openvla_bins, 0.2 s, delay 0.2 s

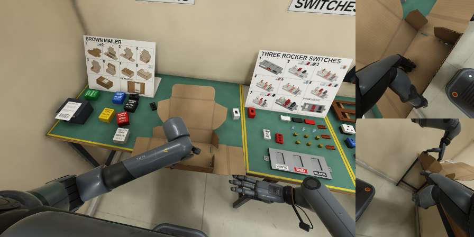R 307 331 694, -29 50 82, -88 -47 -3, 74, tips 21 57 116, 33 143 97, 6 153 101, -22 144 97. L 0 169 696, -25 85 47, -39 36 -85, 92, tips 17 7 122, 29 -102 125, 6 -101 126, -18 -104 121. Base. Head 10 52. Camera 1515, 0 -62 -79

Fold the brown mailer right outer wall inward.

128 106 128 139 131 123 197 128 128 128 128 128 128 128 128 128 128 129 128 130 123 126 110 120 133 246 128 128 128 128 127 128 128 127 128 128 128 128 128 128 128 128 128
